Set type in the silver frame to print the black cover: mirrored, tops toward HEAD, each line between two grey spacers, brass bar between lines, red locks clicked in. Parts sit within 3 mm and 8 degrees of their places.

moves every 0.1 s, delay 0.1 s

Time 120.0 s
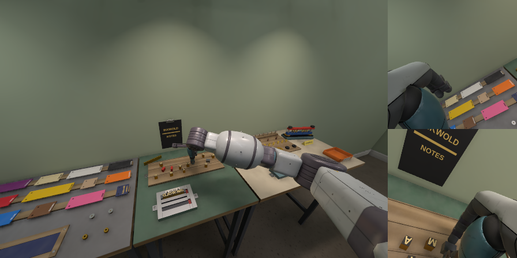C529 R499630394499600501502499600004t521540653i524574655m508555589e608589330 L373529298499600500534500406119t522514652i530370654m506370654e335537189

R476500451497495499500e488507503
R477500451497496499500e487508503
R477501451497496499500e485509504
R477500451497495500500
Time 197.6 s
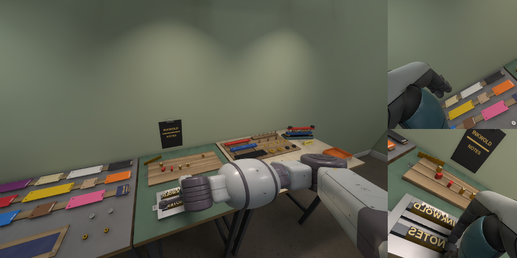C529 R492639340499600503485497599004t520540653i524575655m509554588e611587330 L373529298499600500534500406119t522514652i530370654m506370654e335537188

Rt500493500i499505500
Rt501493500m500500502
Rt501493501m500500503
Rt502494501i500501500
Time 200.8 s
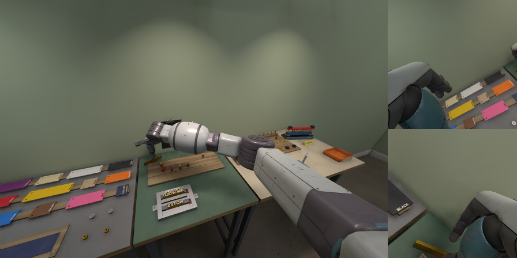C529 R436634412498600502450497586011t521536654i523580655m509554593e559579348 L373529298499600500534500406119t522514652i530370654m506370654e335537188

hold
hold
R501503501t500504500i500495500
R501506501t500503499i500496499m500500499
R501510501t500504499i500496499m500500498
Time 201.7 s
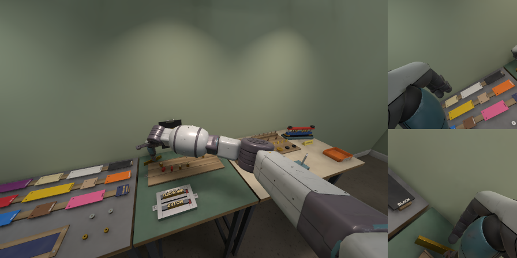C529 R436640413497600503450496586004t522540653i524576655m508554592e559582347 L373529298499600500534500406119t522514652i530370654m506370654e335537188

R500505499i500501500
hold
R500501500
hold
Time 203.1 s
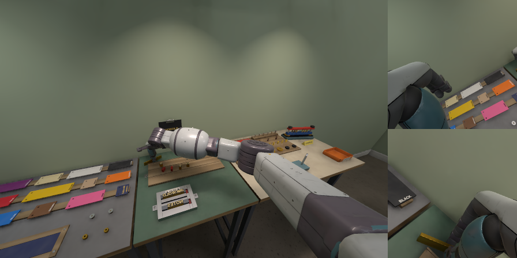C529 R436642413497600503450496586000t521546654i525569656m508554593e559583346 L373529298499600500534500406119t522514652i530370654m506370654e335537188

R501472499t502511496i502491497e502484505
R502464497m500500496e504479506
R507467492500502499500m500500496
R513478484499503498500t501509497i501490497m500500496
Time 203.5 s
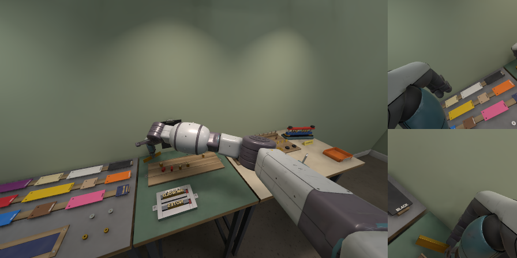C529 R436632412497600503450496586000t521547653i525568655m508554589e560578348 L373529298499600500534500406119t522514652i530370654m506370654e335537188

R521490476499505496500m500500496
R527496470499506496500m501500496
R531500463499507496500e526499497
R535500459499508495500t502510497m500500496e527498497
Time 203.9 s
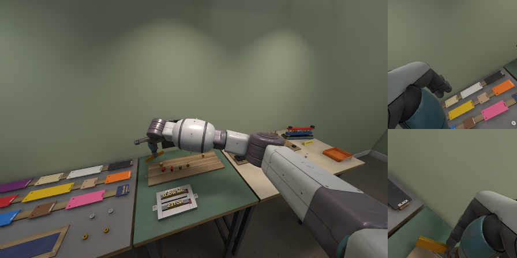C529 R444626403500600502456498590000t521546653i525567655m508554584e568576348 L373529298499600500534500406119t522514652i530370654m506370654e335537188

R536499457498508494500e525498497
R536501457498508494500e523500496
R535500458498508494500i501491497m500501498e521499495
R536501458497508494500e520499495
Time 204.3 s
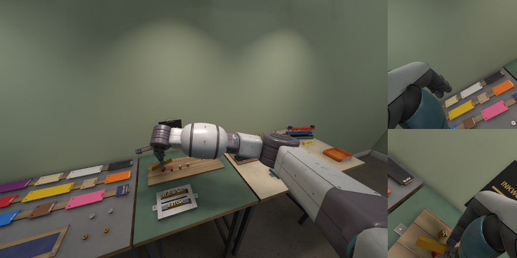C529 R459626385507600501466501594000t521546653i525567655m509554580e579576346 L373529298499600500534500406119t522514652i530370654m506370654e335537188

R536500458497509494500e519498496
R536501458497509494500e518499496
R535500459497508494500
R535502459497508495500
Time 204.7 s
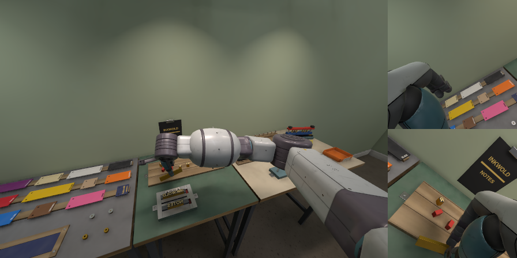C529 R474626367513599497478506597000t521546653i525567655m509555578e588576344 L373529298499600500534500406119t522514652i530370654m506370654e335537188

R532503463498507495500
R527505468498506495500e510503496
R519505477498505496500e507501498
R513505484498504497500
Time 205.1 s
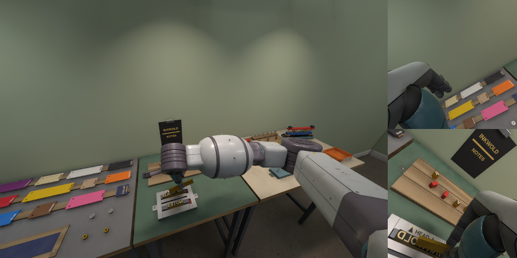C529 R487627352519598493488509599000t521546653i525567655m509555578e595577341 L373529298499600500534500406119t522514652i530370654m506370654e335537188

R507504492
hold
R500501500
R500500500499500500500
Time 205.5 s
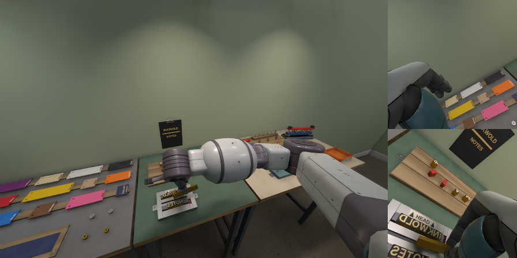C529 R491629347521597491492511599000t521546653i525567655m509555578e596578340 L373529298499600500534500406119t522514652i530370654m506370654e335537188

hold
hold
R500504500503500501500
R499508500505499502500
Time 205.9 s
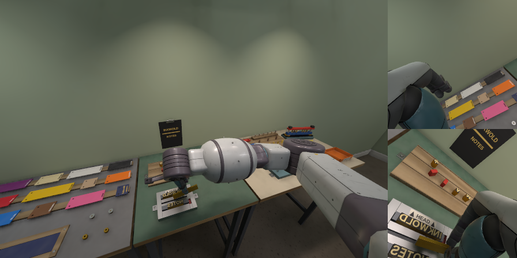C529 R491629347521597490492512599000t521546653i525567655m509555578e596578340 L373529298499600500534500406119t522514652i530370654m506370654e335537188

R500510500
R500508501
R500506501
R499504501
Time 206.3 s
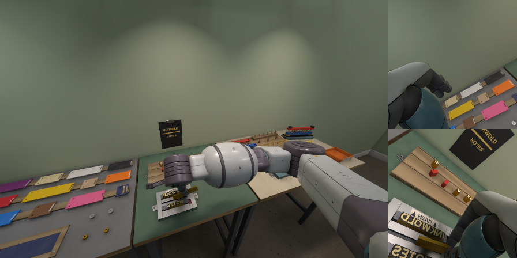C529 R491632348519598495491507599000t521546653i525567655m509555578e597580339 L373529298499600500534500406119t522514652i530370654m506370654e335537188

R499502502501500501500
R499502502502500501500
R500502500505499502500
R501502498508498502500
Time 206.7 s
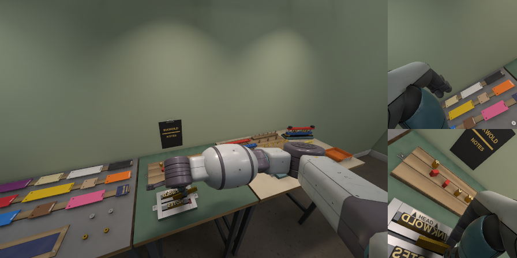C529 R490634348518598496491506599000t521546653i525567655m509555578e597581339 L373529298499600500534500406119t522514652i530370654m506370654e335537188

R502501495510498503500
R502501493510498504500e506501497
R501501494509498503500
R501501496508498502500
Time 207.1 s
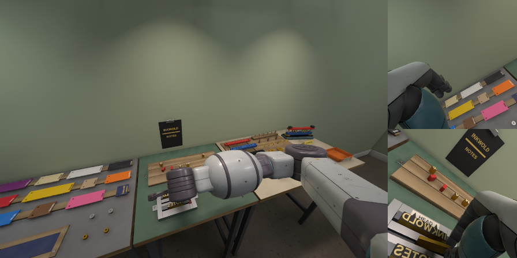C529 R491635347514599509488493599000t521546653i525567655m509555578e599582337 L373529298499600500534500406119t522514652i530370654m506370654e335537188

R500501498505499502500
R500501500503499501500
R500500501
R500500500500500500500
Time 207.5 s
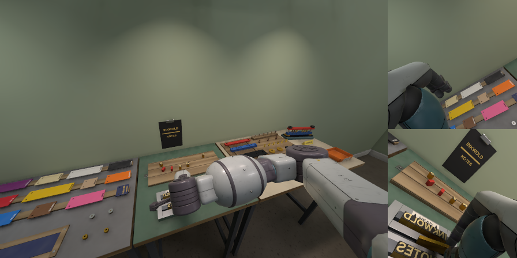C529 R491635347512598518486484598000t521546653i525567655m509555578e600583337 L373529298499600500534500406119t522514652i530370654m506370654e335537188

hold
R500500500
Rt502508498i501494498
Rt501503499i501498499
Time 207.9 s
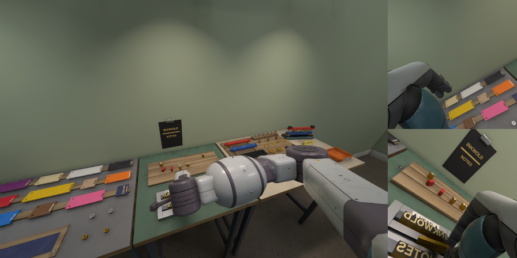C529 R491635347512598518486484598000t521546653i525567655m509555578e600583337 L373529298499600500534500406119t522514652i530370654m506370654e335537188

Rt500499500i500501500
hold
R500500500t500499500
Rt500499500i499501500
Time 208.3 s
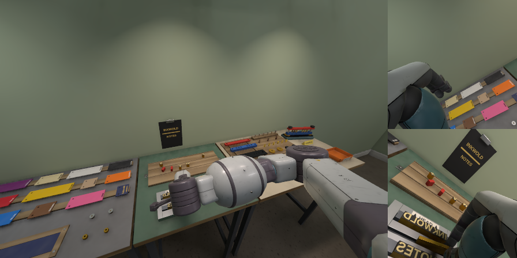C529 R491635347512598518486484598000t521545653i525569655m509555578e601583337 L373529298499600500534500406119t522514652i530370654m506370654e335537188

Rt500497500i499503500
Rt500494500i499508500m500499503
Rt500495500m500500505
Rt501498500m500497507
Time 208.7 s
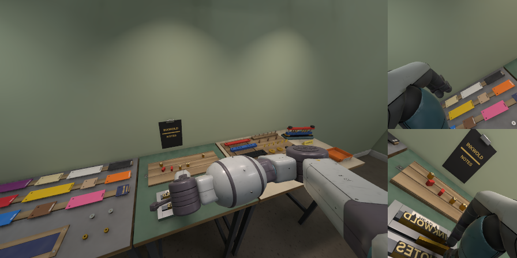C529 R491635347512598518486484598000t521543653i524570655m509555578e601583337 L373529298499600500534500406119t522514652i530370654m506370654e335537188

Rm500499508
Rm500500506
R500499500m500501505
R501496501499501500500
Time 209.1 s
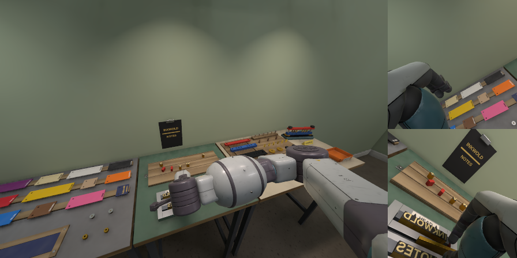C529 R491635347512598518486484598005t521540653i524577655m509553588e601583337 L373529298499600500534500406119t522514652i530370654m506370654e335537188

R504493502497501501500m500500503
R512494505495501503500
R520496507493500505500
R527499509491500507500e546484480
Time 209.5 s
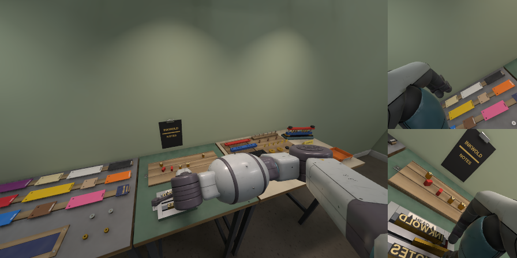C529 R493633348510599514488487598005t522540653i524577655m509554592e604581335 L373529298499600500534500406119t522514652i530370654m506370654e335537188

R530502510490499507500m500500501e549483476
R530507509492500506500e544485476
R527512505495500504500
R519510498498500502500
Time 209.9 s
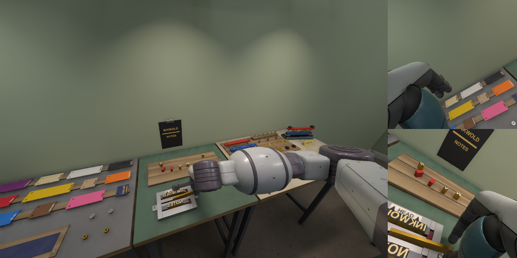C529 R504635351501600501488499599005t522540653i524577655m509554593e622576326 L373529298499600500534500406119t522514652i530370654m506370654e335537188

R511507492
R502504491
R496502494
R490500496
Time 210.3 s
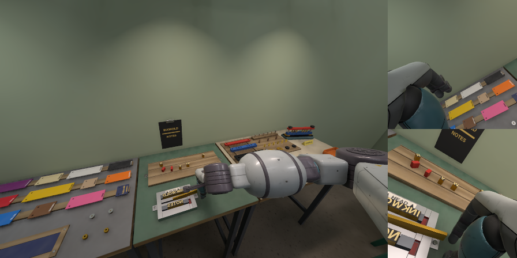C529 R509638349499600500488500599005t522540653i524577655m509554593e629575322 L373529298499600500534500406119t522514652i530370654m506370654e335537188

R487500496
R483500495
R481500494i500499499
R481500494e480505512
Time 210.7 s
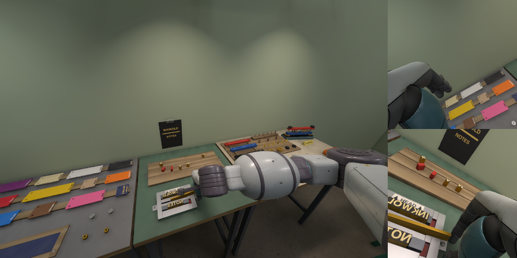C529 R504638347499600500488500599005t522540653i523577655m509554593e624578325 L373529298499600500534500406119t522514652i530370654m506370654e335537188

R482500494
R485499496
R489500496
R493500498
